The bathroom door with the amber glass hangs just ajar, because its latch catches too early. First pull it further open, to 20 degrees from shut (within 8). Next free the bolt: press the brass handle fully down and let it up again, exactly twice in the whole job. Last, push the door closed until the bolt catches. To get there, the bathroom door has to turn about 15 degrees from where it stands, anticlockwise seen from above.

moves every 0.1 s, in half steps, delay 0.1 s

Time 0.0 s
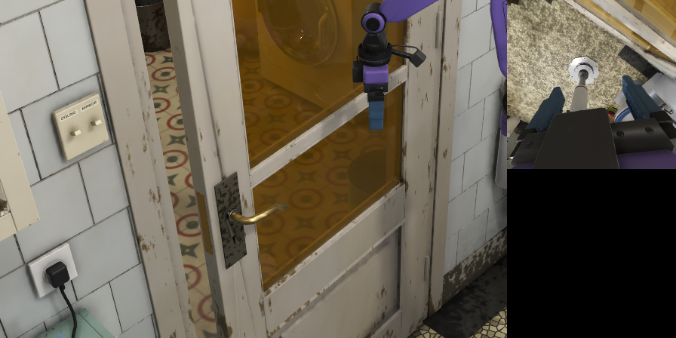C537 R541755627500600500506500600094e597664612

hold
R498502496503500502500
R494506488506498505500
R489512477513494507500
R483518465522490511500
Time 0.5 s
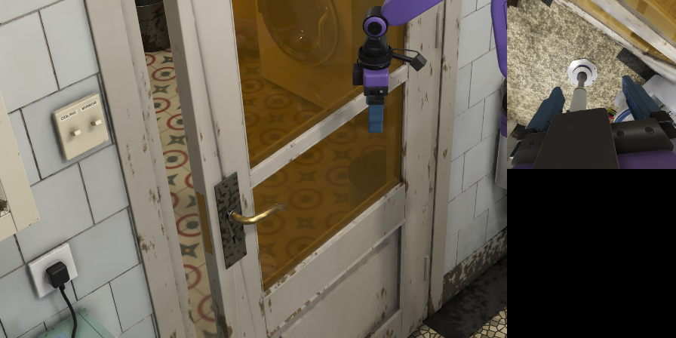C537 R540756625498600504505496600094e598664611

R480522459528490513500
R478524455529490514500
R477524454531488515500
R477522454531488515500
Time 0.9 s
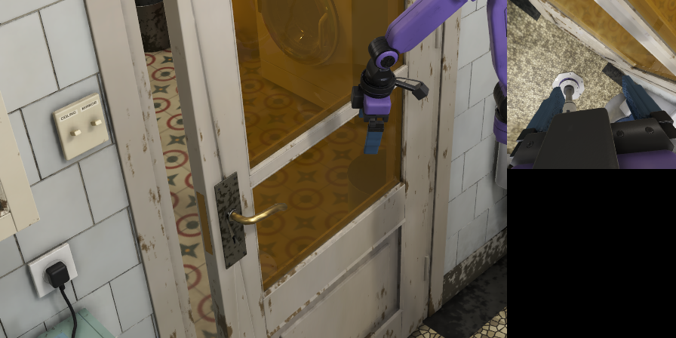C537 R535761615485595527497472596094e594663602

R475522452529488514500
R474522454528490516500
R474522454528490516500
R474520454530488517500
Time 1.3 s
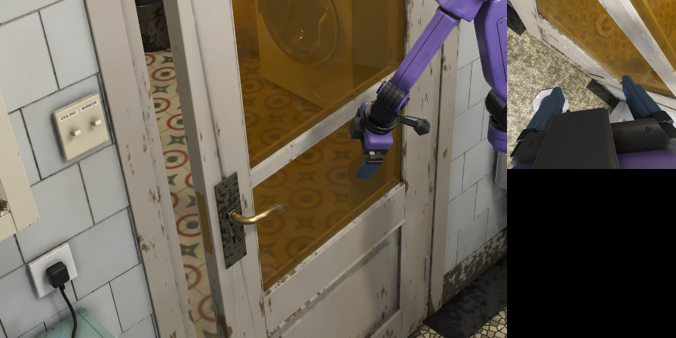C537 R530766606474586544494453588094e587664594

R472520453530488517500
R471520452528488516500
R471520452528488516500
R472520453530490517500
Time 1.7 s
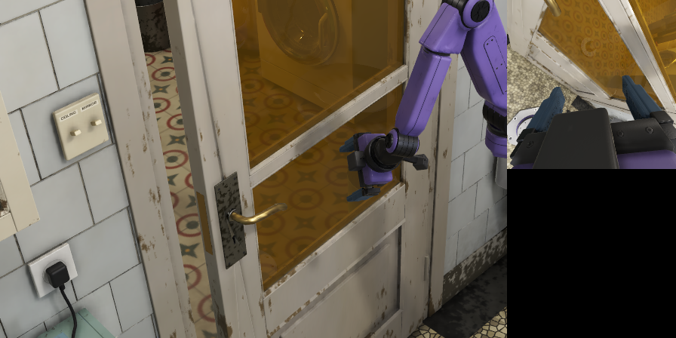C537 R523771594458568560493431572094e572672575

R471520452530490517500
R470518453529488514500
R468518455529488514500
R467520454529488514500
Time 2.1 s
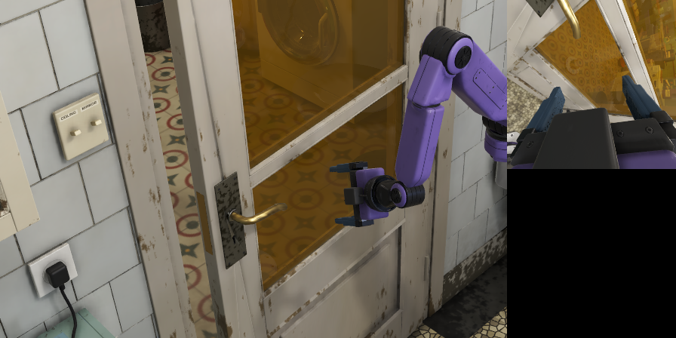C537 R516775583445546570497415553094e561684556

R466520455529488514500
R463520456528488516500
R459520461528488516500
R455518467531488515500
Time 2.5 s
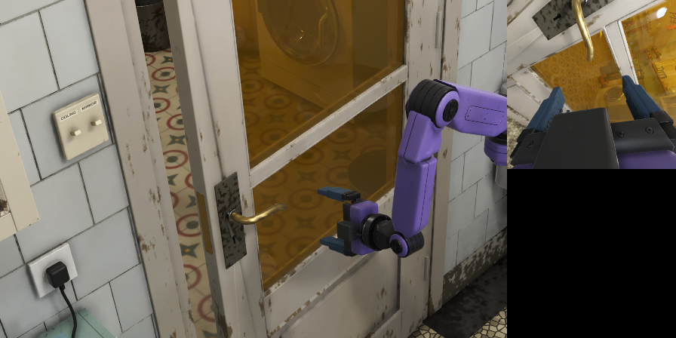C537 R507780574435523572503406533094e555701542

R451514482529488514500
R454510496523490512500
R464506506519492508500
R477500508511494505500
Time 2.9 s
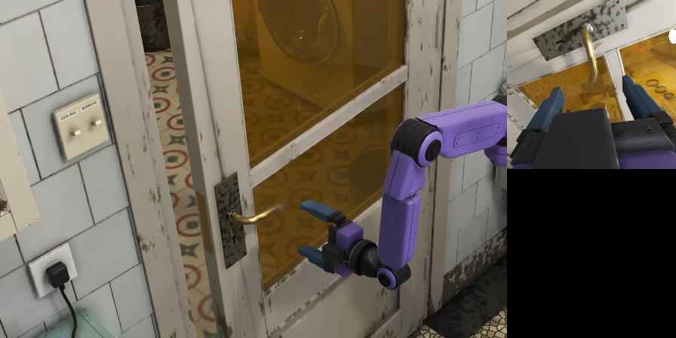C537 R498782571429504570510402516094e549712540

R488498506505496504500
hold
hold
R498500503500500500460
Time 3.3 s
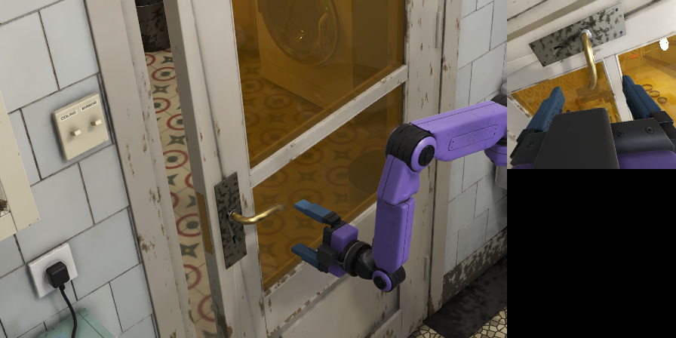C537 R496782572427500569512401512094e547716542

R485498514501500498460
R468496527501502498460
R451496541500502500460
R440498553
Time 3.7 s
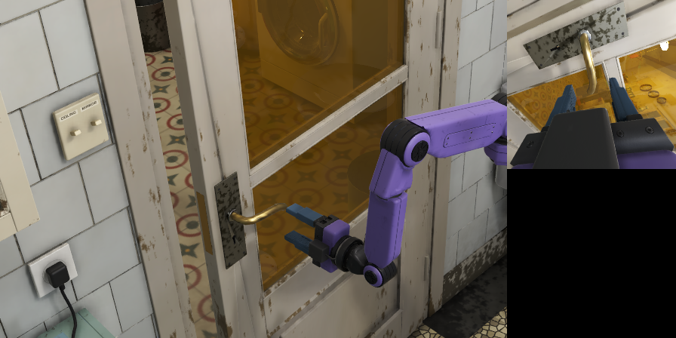C537 R489781578428500569511401512054e543716548

R440498555
R449498547
R464500533
R479500519
